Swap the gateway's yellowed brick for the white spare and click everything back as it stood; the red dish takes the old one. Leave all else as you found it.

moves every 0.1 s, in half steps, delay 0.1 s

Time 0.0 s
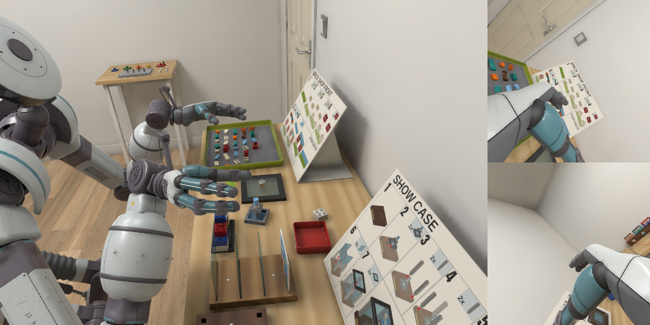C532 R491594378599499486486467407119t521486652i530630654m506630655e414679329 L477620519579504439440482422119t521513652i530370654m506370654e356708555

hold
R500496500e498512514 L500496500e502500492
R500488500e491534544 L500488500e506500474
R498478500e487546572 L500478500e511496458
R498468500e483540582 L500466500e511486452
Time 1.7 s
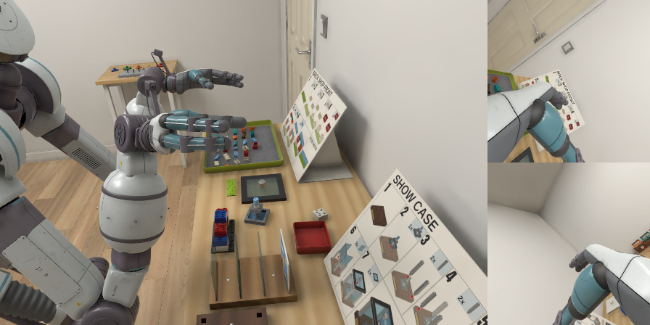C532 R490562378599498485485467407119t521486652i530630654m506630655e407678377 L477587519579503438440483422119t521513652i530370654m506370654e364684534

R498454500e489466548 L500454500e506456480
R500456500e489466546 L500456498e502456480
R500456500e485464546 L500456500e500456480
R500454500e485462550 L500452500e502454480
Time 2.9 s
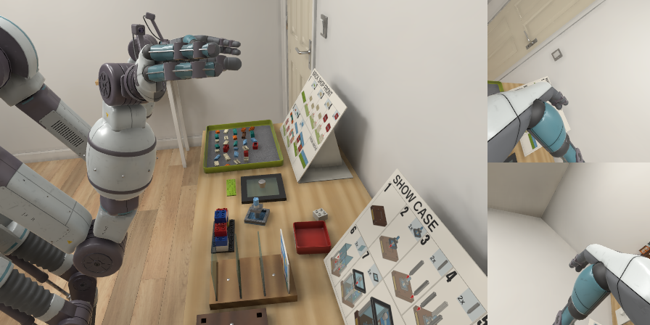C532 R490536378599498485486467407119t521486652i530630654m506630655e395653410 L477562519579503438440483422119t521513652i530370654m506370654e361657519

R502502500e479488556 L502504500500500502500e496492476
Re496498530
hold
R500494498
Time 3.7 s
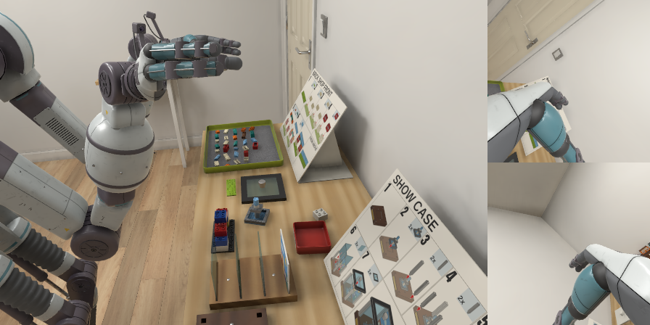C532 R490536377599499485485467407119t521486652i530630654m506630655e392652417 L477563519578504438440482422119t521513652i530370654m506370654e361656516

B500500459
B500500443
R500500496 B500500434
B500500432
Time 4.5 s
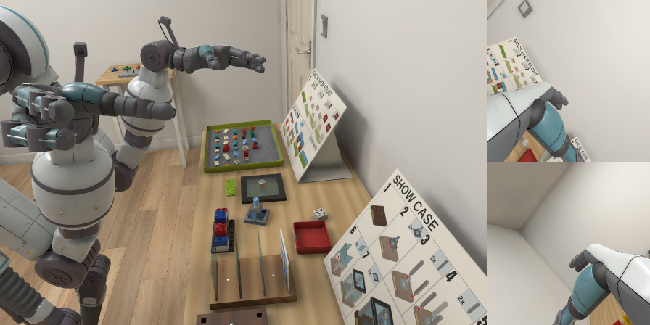C532 R463537328590499457459467415119t521486652i530630654m506630655e381652395 L492563467557504418420482443119t521513652i530370654m506370654e380656499

hold
hold
hold
hold
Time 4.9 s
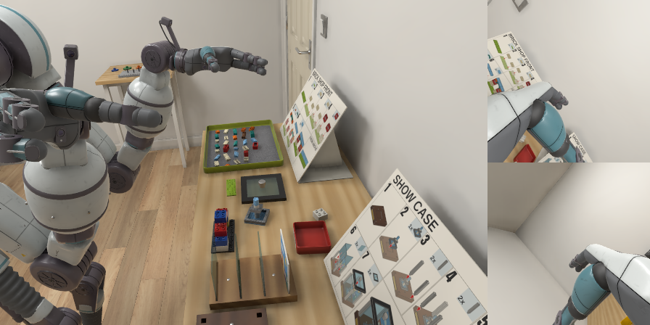C532 R462536328590499456458467415119t521486652i530630654m506630655e380652395 L492563467556504418419482444119t521513652i530370654m506370654e380656498

hold
hold
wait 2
Rt504502501i500502499 L500500500
Rt538525503i501512495m500509499
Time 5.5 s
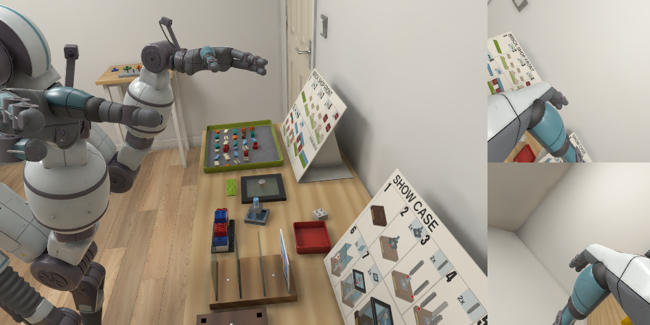C532 R462536328590499456458467415119t521486652i530630654m506630655e380652395 L492563466556504418419482444119t521513652i530370654m506370654e380656498

Rt569562489i504530484m500522495
R500500500t569596464i506538475m500541486
Rt527609444i506535472m501547475
Rt485587449i504519481m501535477
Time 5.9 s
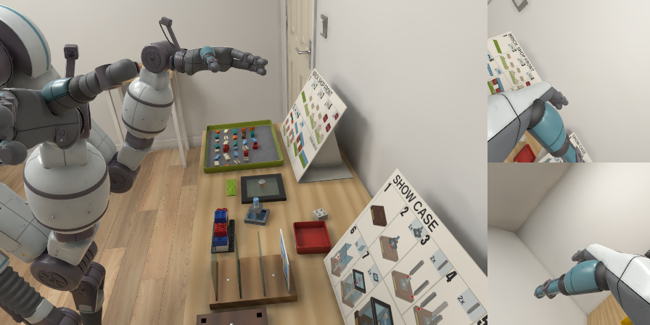C532 R462536327590499456458467415094t589540643i533657639m506653650e381652395 L492563466556504418419482444119t521513652i530370654m506370654e380656498

Ri502509490
Rt485514493i501500500m500502498
Rt495497507i501490509m500478516
Rt492486516i503483515m500409525
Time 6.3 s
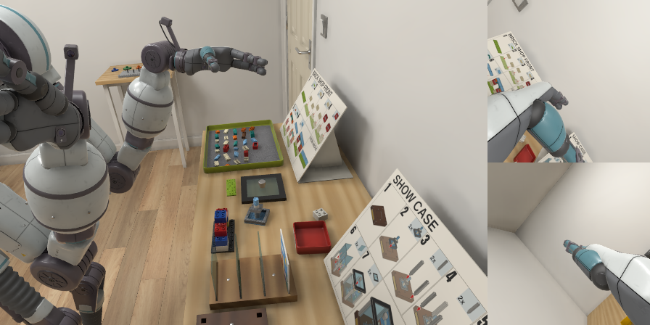C532 R462537327590499456458467415035t578625594i537674624m506686629e380652395 L492563466556504418419482444119t521513652i530370654m506370654e380656498

Rt481480520i503475518m501370481
Rt470478516i503478513m501393437
Rt476486508i501486507m501450434
Rt486493503
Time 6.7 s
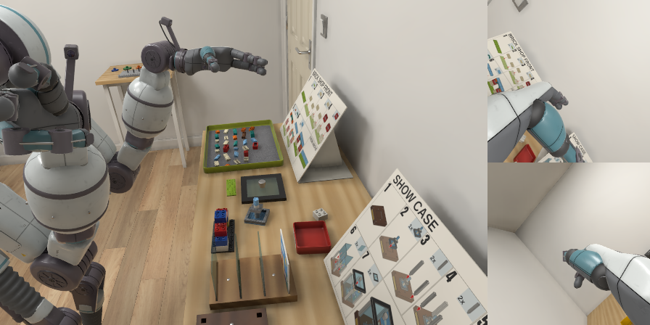C532 R462536328590499456458467415000t553603616i540641649m507551603e380652395 L492563466556504418419482444119t521513652i530370654m506370654e380656498

Rt496496500i500499500m500499491
Rt499499499i501501499m500501493
R509506508497496505500t499499499i501501499e490506474 L498512494507502502500t500497501i500503501m500503500e498500528
R525520522492488515500t500498500e472516419 L495536483519504507500t500494501i500506501m500507500e498496584
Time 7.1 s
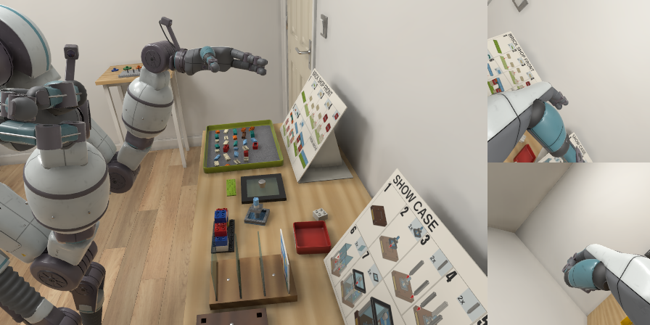C532 R462537328590499456458467415000t545598617i540633652m507550582e380652393 L492563466556504417419482444119t521513652i530370654m506370654e380656500

R538536535488480524500t500498500i500503498m500500499e456518373 L493558477531504512500t500491501i500509501m500510500e499486630
R541548538490478530500e453510357 L492568481535504512500t500490500i500510500m500511500e501482621
R538554537493478533500e458496360 L491566492536504514500t500490500i500510500m500511500e502482585
R535562533494478535500e465494391 L491566498536504516500t500489500i500510500m500511500e505484557
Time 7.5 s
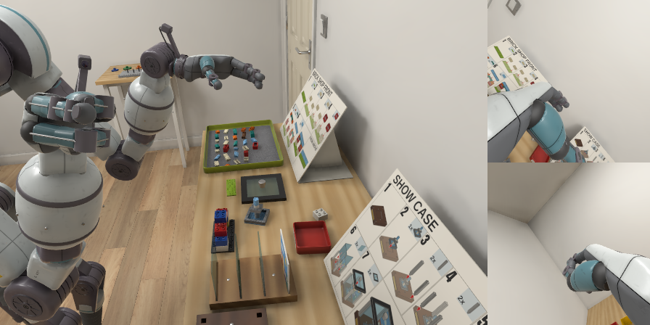C532 R470544335594511467475456414000t545595618i539631653m507550580e372654368 L491575462553525419419488443100t522503653i530382655m506382654e380653521

R533564532494478535500e474496433 L490560503536502516500t500489500i500510500m500511500e508484548
R529566533496480537500e478498463 L490560507538500514500t500488500i500511500m500511500e507484546
R523566535496480537500e483498472 L489558514536500514500t500488500i500511500m500511500e509482545
R517568535498480536500e484498474 L489554518536502514500t500489500i500511500m500511500
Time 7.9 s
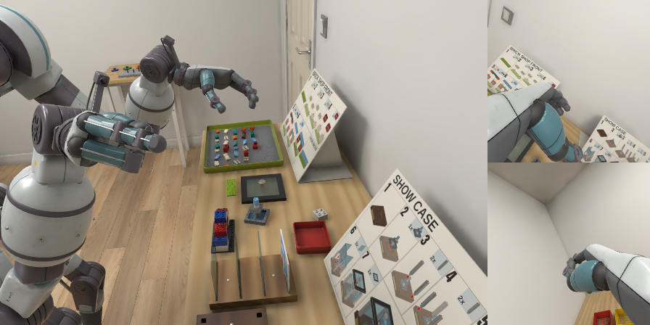C532 R476558342592533479498449414000t545595618i539631653m507550580e367653358 L489589463549550429420494441073t522489653i530395655m506395654e381650530

R512572534498482536500e483500478 L487552519536502516500t500490500i500511500m500511500
R509568531498482534500e485498479 L485548519538500516500t500491500i500506500m500506500
R505572530496482535500e485500477 L486548523538500514500t500493500i500505500m500505500
R501574531496480537500e487500479 L485546527536500514500t500498500i500504500m500504500
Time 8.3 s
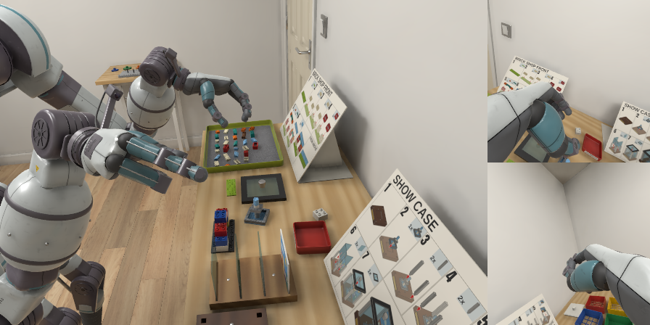C532 R478574349584554489521449416000t545595618i539631653m507550580e363654353 L486600468543571444420501440050t522477653i530406655m506407654e383646539

R495570533496480537500e487498479 L484538530536500514500t500498500
R491566532498482534500e488496481 L484534530538502514500t500495499i500505499
R486570531498482534500 L484536530538502514500t499500500i500501500
R484570530496480535500 L485532527537502512500t499500500
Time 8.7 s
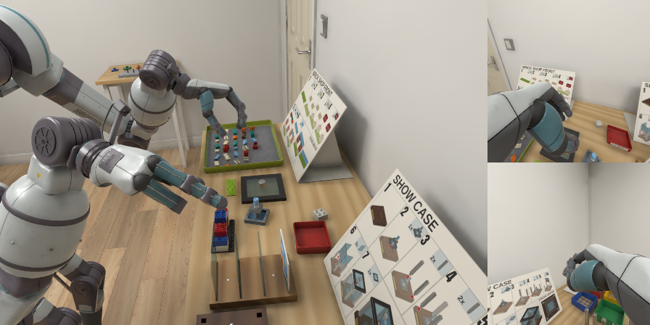C532 R476589356569572497544455422000t545595618i539631653m507550580e360653350 L482609475535586464419509442041t522473653i530412654m506410654e385640546

R479568529496480535500 L488528508534506509500t500501500
R478566530496480535500 L493530471527516507500
R474564531498480534500e490496480 L498532432520526503500
R471562529498478534500 L503532405514532498500
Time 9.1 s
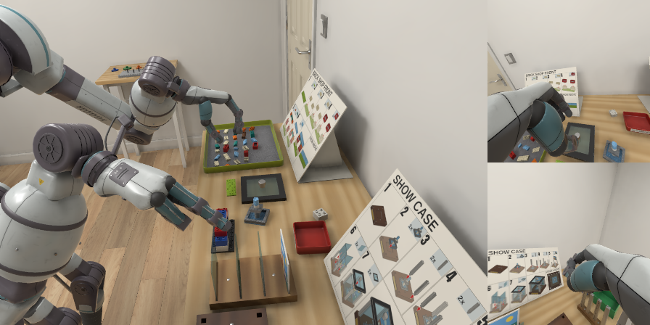C532 R471603362550586503563465431000t545595618i539631653m507550580e357653346 L480616474529594481415516451043t521474653i530411655m506410654e389637547

R471558529495476531500 L503532393505534496500e514506471
R477552534492472523500 L498526388495532497500e509512466
R487544541492468515500 L491526392487530500500e501518462
R495536545493464506500 L481530395485530505500e497522461
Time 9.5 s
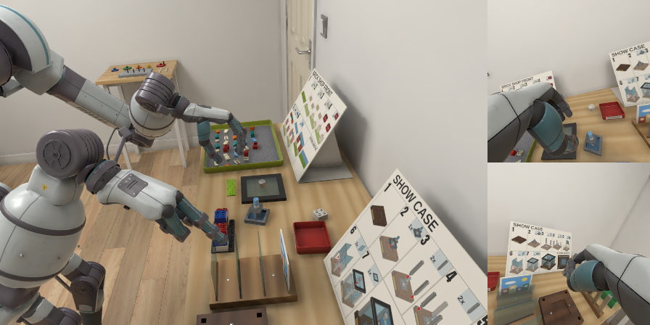C532 R465615369533594506580476445000t545595618i539631653m507550580e353652342 L480622453526594478406519471042t521473653i530411655m506410654e392639540

R501528546494462500500 L473540408493528511500
R500526548493462498500 L467550431506526515500
R498530549493462498500 L468560455517522516500
R496530549493460498500 L477564480522518512500
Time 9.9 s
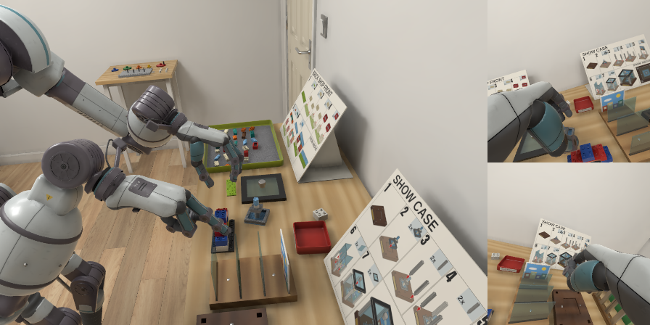C532 R464621378530595508590474466000t545595618i539631653m507550580e349652339 L475629437516595473402512487042t521473653i530411655m506410654e392641535

R493532548493460498500 L486554494519512509500
R490532549494462495500 L494528502512506505500
R490530549496462493500
R494520550497464489500
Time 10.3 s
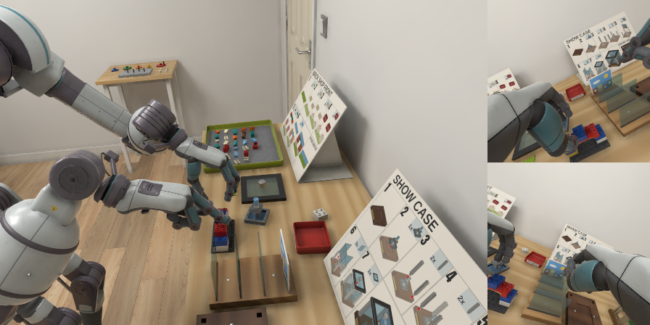C532 R463628388528595510596472493000t545595618i539631653m507550580e344651333 L471640435507599485400507497042t521474653i530411655m506410654e393641534

R498512549497466484500
R502508548498466480500
R497514545496466480500
R488526543492466486500
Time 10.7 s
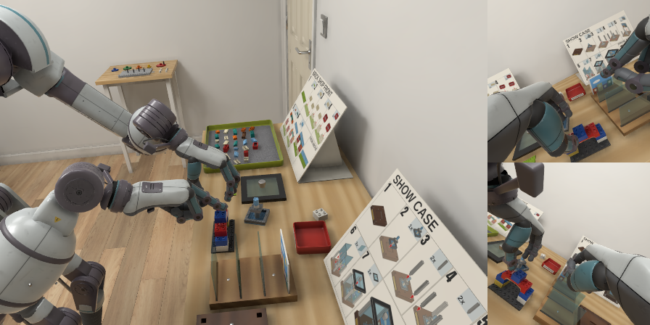C532 R462631399536592515590462520000t545595618i539631653m507550580e337648327 L471640435507599485400507497042t521474653i530411655m506410654e394641534

R477540536488466493500
R467556529484466501500
R460568518481468508500
R455574511479472515500
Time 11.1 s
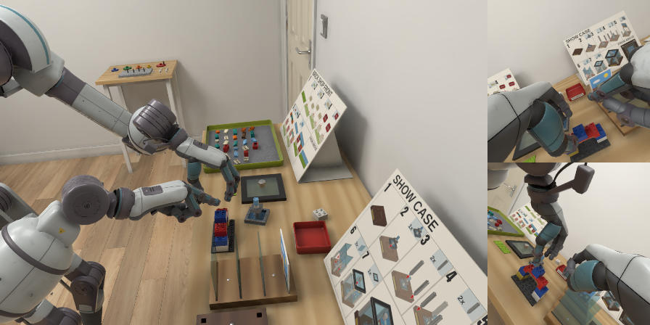C532 R457640405535593513582463544000t545595618i539631653m507550580e334642318 L471640435507599485400507497042t521474653i530411655m506410654e394641534

R456578505480476516500
R463582503482478518500
R474570504488482514500 L500500500
R488538502
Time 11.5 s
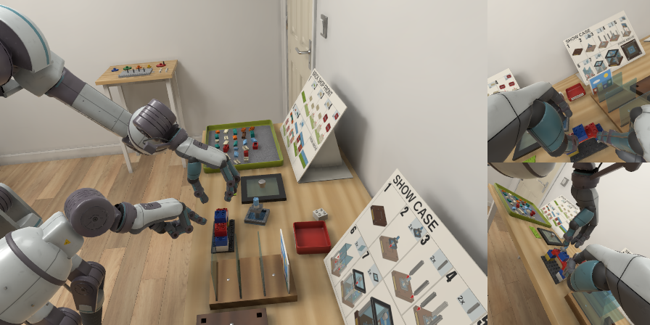C532 R448657406523597505576478561000t545595618i539631653m507550580e334638312 L471640435507599485400507497042t521474653i530411655m506410654e394641534

R496512501499498502500
hold
hold
R512514507
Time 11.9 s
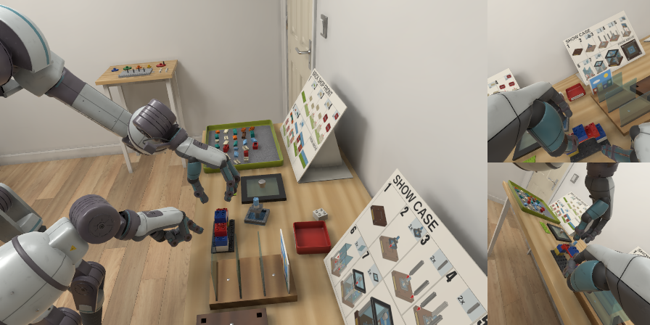C532 R447660407521598504575481563000t545595618i539631653m507550580e334638312 L471640435507599485400507497042t521474653i530411655m506410654e394641534

R522530512
R528540517
R527538519
R526538517
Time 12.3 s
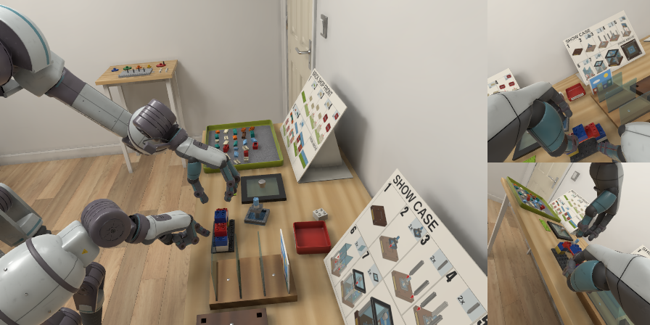C532 R451666409521598504575481563000t545595618i539631653m507550580e336640315 L471640435507599485400507497042t521474653i530411655m506410654e394641534

R524538518
R519534513
R513530509
R504528501
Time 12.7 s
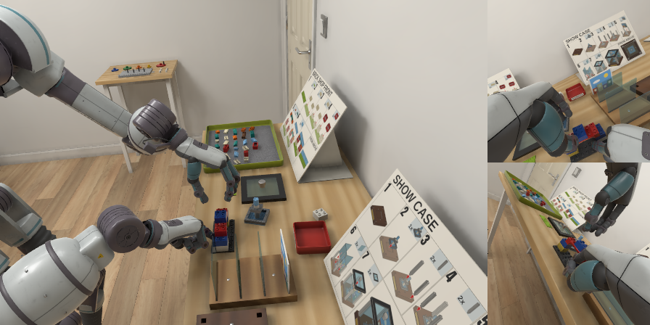C532 R456673413522598505575480563000t545595617i539633652m507550580e339644321 L471640435507599485400507497042t521474653i530411655m506410654e394641534

R499532498498500501500i501504497
R496534495i501503497
R499538496i501502497
R499536498i502500497
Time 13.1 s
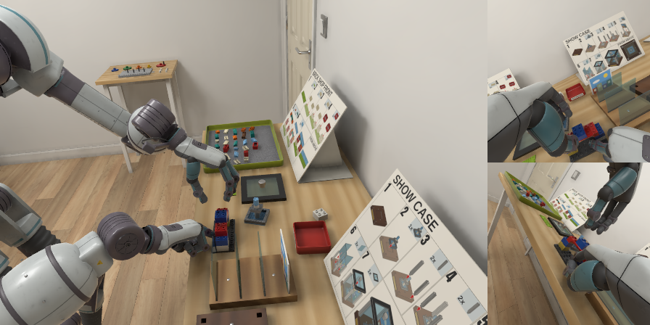C532 R456676412524597507574477563000t545595617i540644647m507550580e336644321 L471640435507599485400507497042t521474653i530411655m506410654e393641534

Ri502496499
Ri502492501
Ri501489503
Ri501486505
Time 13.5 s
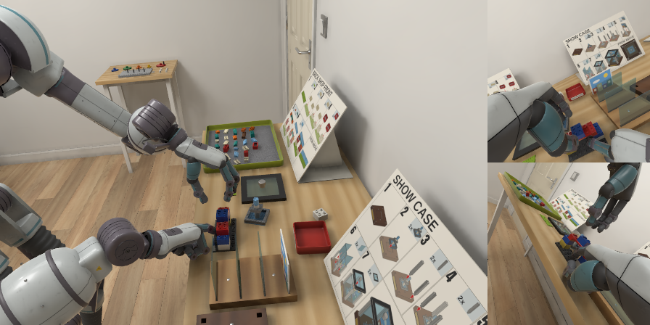C532 R456677412525596508574475562000t545595617i540648642m507550580e335644321 L471640435507599485400507497042t521474653i530411655m506410654e394641534

Ri501486506 L506512498
Ri501485507 L513532494e493502504
Ri501484507 L517550493500502500500e487506506
Ri501483508 L513556494e483508507
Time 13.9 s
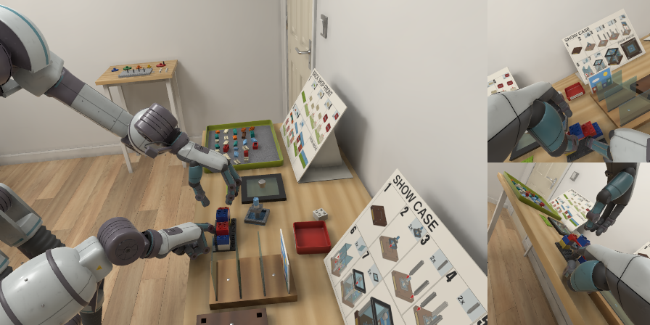C532 R456677412525596509574475562000t545595617i541646643m507550580e335644321 L473645434507599485400507497042t521474653i530411655m506410654e392641534

Ri501482508 L506558498
Ri501482508 L502554499
Ri501480508 L502544501t500497501i500504500m500503500
Ri501480508 L502528499t500494501i500508500m500507500
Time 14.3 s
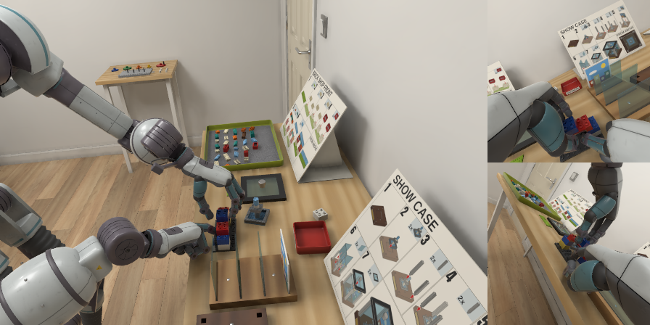C532 R456676413525596509574475562000t545595617i541645644m507550580e335644321 L473655434507599485400507498042t521473653i530411655m506411654e388644535

Ri501479509 L504514501t500491500i500511500m500510500
Ri501479509 Li500506500m500507500
Lt500495500i500500499m500499500
Ri500476508 Lt500495499i500507498m500503499
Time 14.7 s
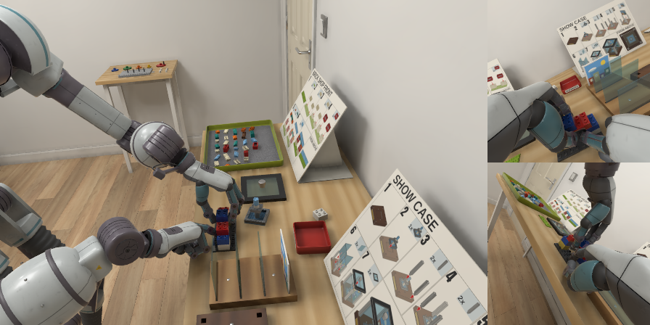C532 R456676413526596509574474562000t545595617i541644646m507550580e335644321 L474657434507599485400507498029t521467653i530418655m506417655e387644536

Ri499473509 Lt502481494i500517495m500508497
Ri499472509 Lt503469488i500526492m500514495
Ri499471509 Lt504465486i499528490m500515494
Ri499470508 L500500500501500502500
R497526497i499470508 L504498499499500511500
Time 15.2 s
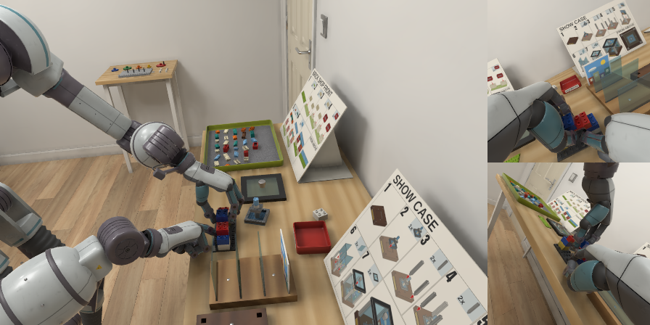C532 R456676413526596510574474562000t545595617i541641648m507550580e335644321 L474657434507599485400507498025t522464653i529419655m505418654e387644536

Ri499469508 L508498500499500519500
Ri498469508 L511496501499500525500
Ri498468508 L511494501501500525500
Ri498469508 L510494499501500523500i500526491m501512496e532486482
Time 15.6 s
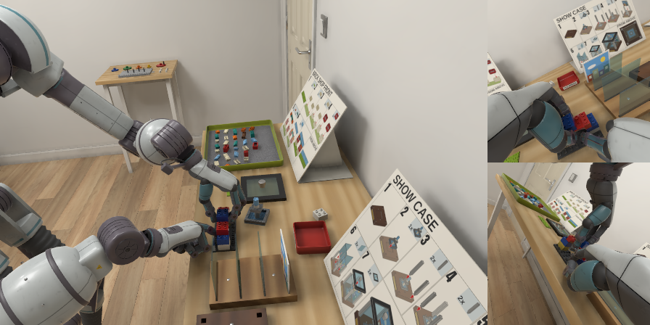C532 R457676413526596510574474562000t545595617i541640648m507550580e335644321 L474657434493598484400493498025t521465653i529420654m505419654e392643532

Ri498467508 L508492500501500518500t504466487i500525491e528486488
L504488501
Ri497466507 L502482501t503468488
Ri497466507 L498478501500500494500
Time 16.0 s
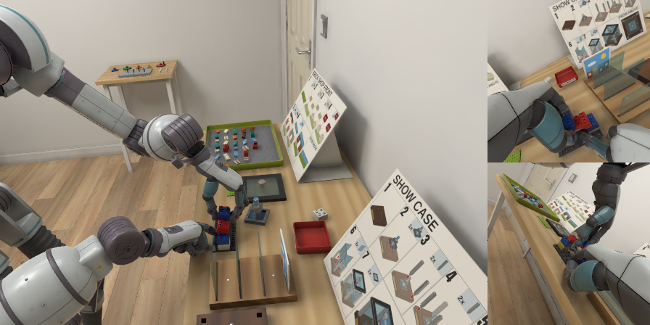C532 R457676413526596510574473562000t545595617i541639649m507550580e335644321 L475654434485598484401485498025t521464653i528419655m505419654e396641530

Ri497467507 L498482499500500487500t503469489i501524492m501511496
Ri497467507 L498490499499500490500
Ri497467506
Lt503469489i499523492
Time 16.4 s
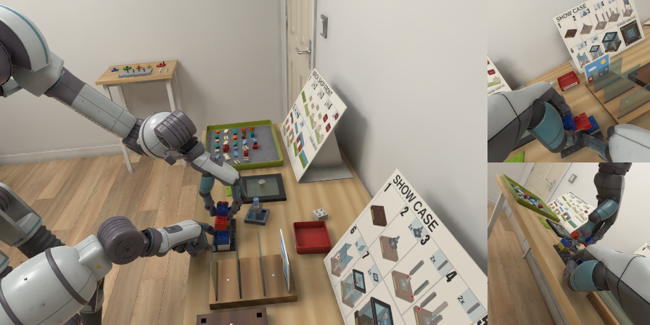C532 R457675413526596510574473562000t545595617i540637649m507550580e335644321 L474652434491598484400491498025t521465653i530420655m506419654e395641531

Ri498466506 L504502499
hold
Ri498469506
Ri497469505 Lt504470490i500522493
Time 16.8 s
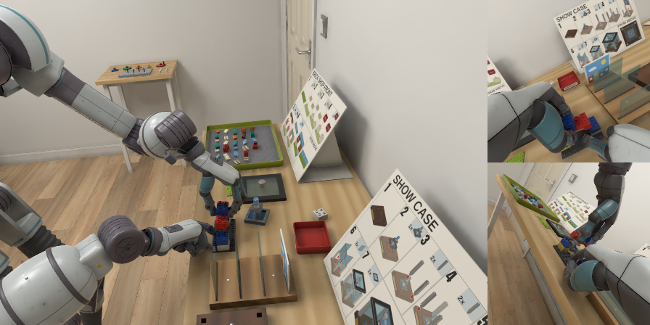C532 R457675414526596510574474562000t545595617i540633650m507550580e335644321 L474652434491598484400491498025t521465653i529420655m506419654e395641531

L503502497
Ri498470506
hold
L504502499t503471490i499521493m500510496
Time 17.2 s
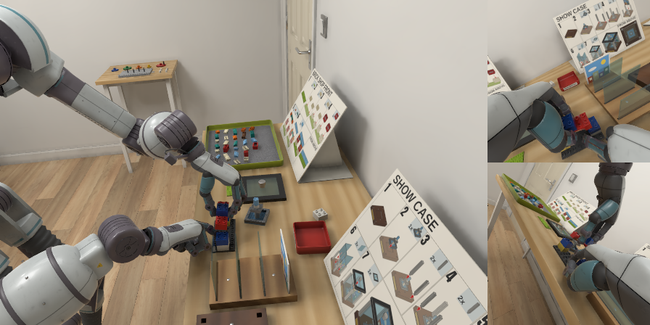C532 R457675414526596509574474562000t545595617i540633650m507550580e335644321 L474652434491598484400491498025t521465653i530420655m506419654e395641531

Ri498472506
Ri498472506 Li499520493
Ri498473506 L500488506501498496500
Ri498474506 L495462518500498492500
L488458537499496484500
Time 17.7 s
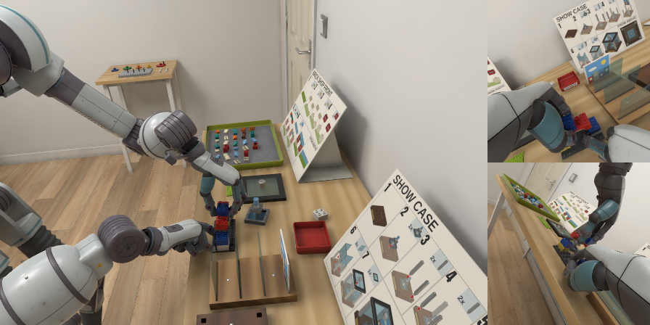C532 R457675413526596509574474562000t545595617i540633650m507550580e335644321 L474650435493599484400493497025t521465653i530420655m506419654e395641533

Ri498475506 L481476554496496474500
L475502564496494466500
Ri498476506 L474510566497494461500e411506593
Ri499477506 L474516573499494467500e410496596
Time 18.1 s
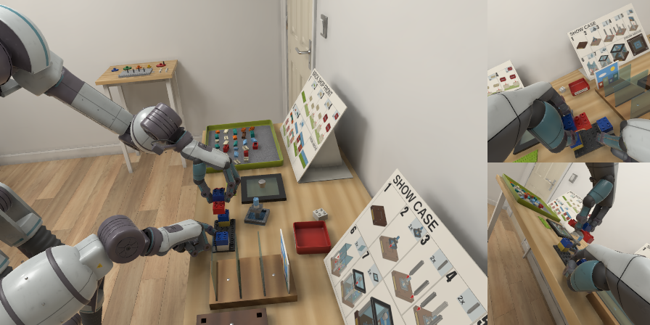C532 R457675413526596509574474562000t545595617i540633650m507550580e335644321 L471646446513598482401512494025t521465653i530420655m506419654e382642548

L470524588500498479500e411482602
Ri499478506 L472532600502500491500e415468607
L473540606504500499500e425454604
Ri499478506 L480542602503502511500e447442595
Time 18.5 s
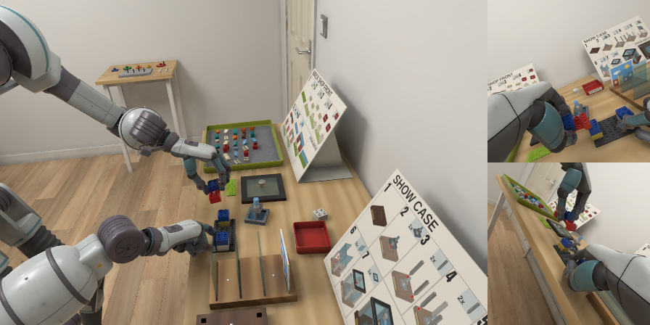C532 R456675413526596509574474562000t545595617i540634650m507550580e335644321 L466649461526595483403525492025t521465653i529420655m506419654e368638563

Ri499479506 L485546596504504526500e471434584
L490552584501504531500e483438570
Ri499480506 L490566572501504525500e475450556
Ri499480505 L492566550500502515500e472472533
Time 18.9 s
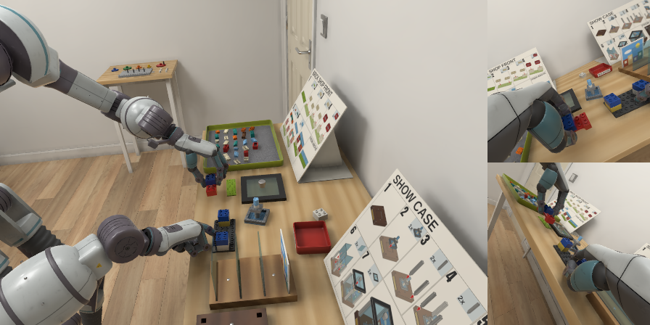C532 R456675413526596509574474562000t545595617i540634651m507550580e335644321 L461660483511598484401510495025t521465653i529420655m506419654e359624583

L497550524
Ri499480505 L499532504t502484496i500511497m500505498
Ri500481505 L503518497t501500500i500501500m500501500
Ri500482505 L504512499t500501500i500499500m500499500
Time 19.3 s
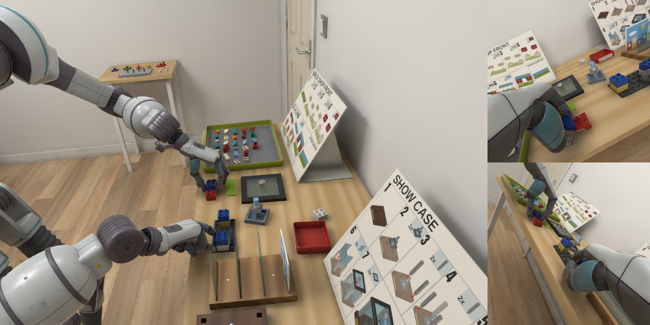C532 R456675413526596509574474562000t545595617i540634650m507550580e335644321 L460668488507598484400507496026t521466653i530420655m505419654e356623585

Li500499500m500499500
Ri500482505 Lt500499500i500499500m500499500
Lt500501500i500499500m500499500
Ri500483505 Lt500504500i500495500m500495500
Lt500508500i500490499m500490500
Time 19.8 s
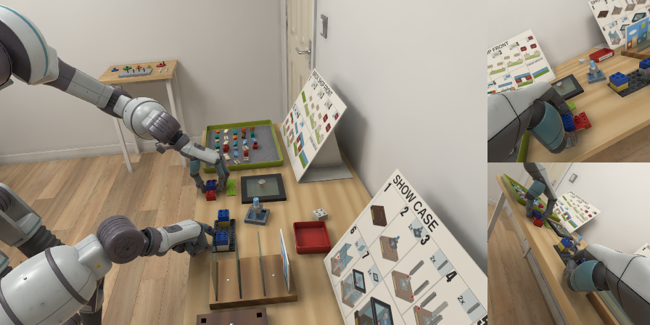C532 R456675413526596509574474562000t545595617i540635650m507550580e335644321 L460669488507598484400507496030t521468653i530417655m505417654e356623584

Ri500483504 Lt500509500i500492499m500492500
Lt500509500i500497500m500497500
L501504498t500508500
Ri500483505 L502482491
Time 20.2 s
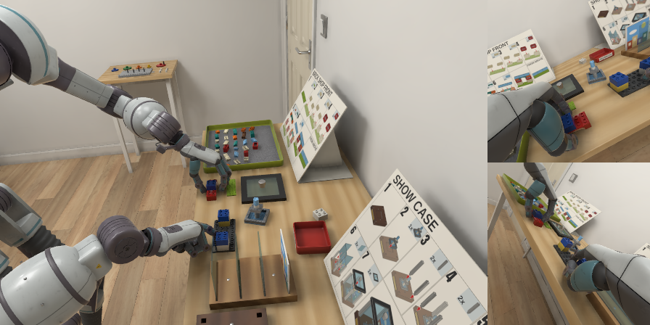C532 R456675413526596509574474562000t545595617i540635649m507550580e335644321 L460669488507598484400506496044t521473652i530409655m505409654e356623584

L503452482t500505501
L512434457498500501500t500499501
L522440429t500496501e562528450
L532450405496502501500e576542427
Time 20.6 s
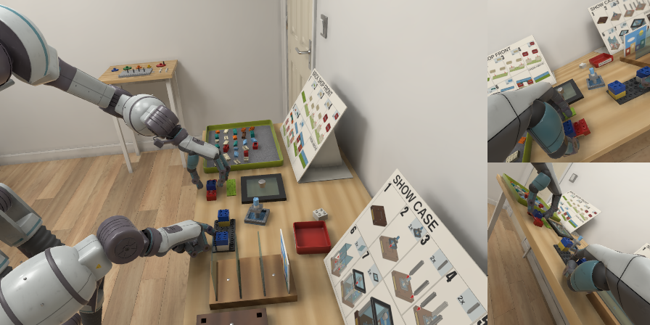C532 R456675413526596509574474562000t545595617i540636649m507550580e335644321 L461659482507598483400506496047t521478653i530410655m505410654e363626579

L539456399t500497500e581544415
L538464397e581542407
L539464399498500501500e580534405
L538480403496502501500e567528411
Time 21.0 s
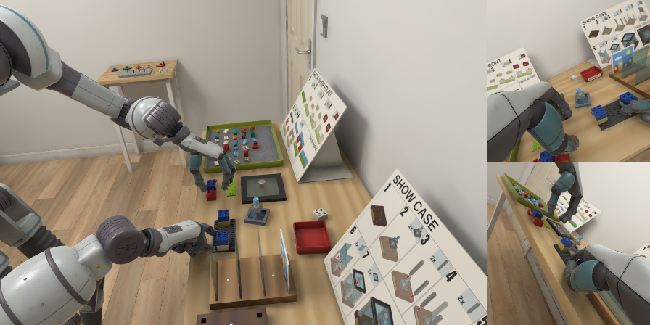C532 R456675413526596509574474562000t545595617i540636649m507550580e335644321 L467651464507598482400506496044t521474654i530410655m505410654e376633566

L534500412496502501500e549524421
L524508441
Ri499483506 L513506473
Ri499483506
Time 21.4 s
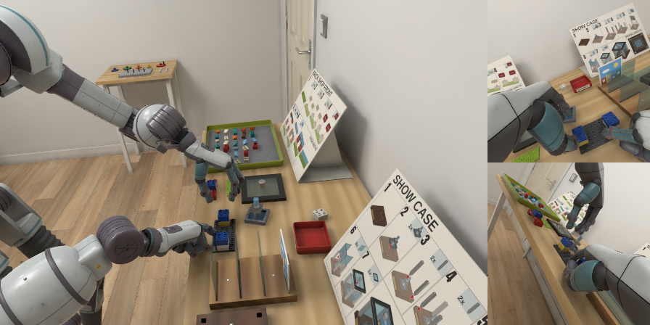C532 R456675413526596509574474562000t545595617i541636649m507550580e335644321 L473649446506598480400505497043t521474654i530410655m505410654e387637549

hold
hold
Ri500484505
hold
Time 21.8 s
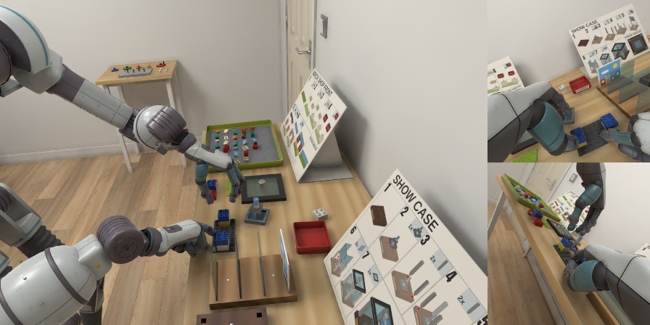C532 R456675413526596509574474562000t545595617i540635650m507550580e335644321 L473649447506598480400505497043t521474654i530410655m505410654e387637550

L502504501
L502506501
hold
Ri500485505
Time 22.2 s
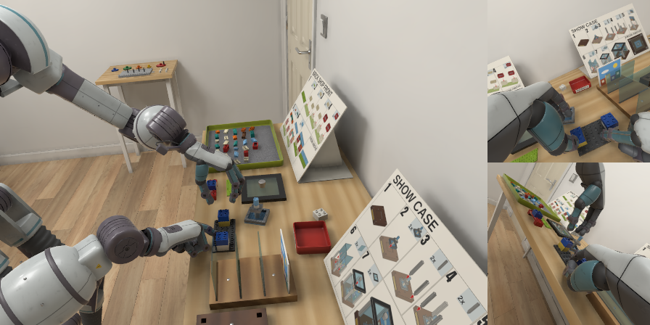C532 R456675413526596509574474562000t545595617i540635650m507550580e335644321 L473650447506598480400505497043t521474654i530410655m505410654e387638550

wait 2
L502524493
L502546487
Ri500485504 L500562487
L502554493t500498500i500503500m500502500
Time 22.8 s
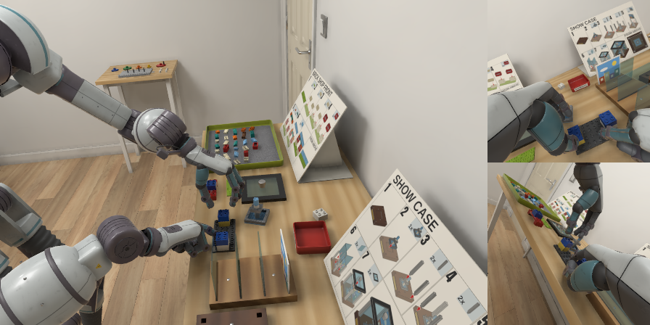C532 R456675413526596509574474562000t545595617i540636650m507550580e335644321 L473654446506598480400505497043t521474654i530410655m505410654e385639549

L501542498t500494500i500506500m500505500
L504522499t500491500i500509500m500508500
Ri500485505 Lt500489500i500506500m500510500
Lt500495500i500506500m500505500
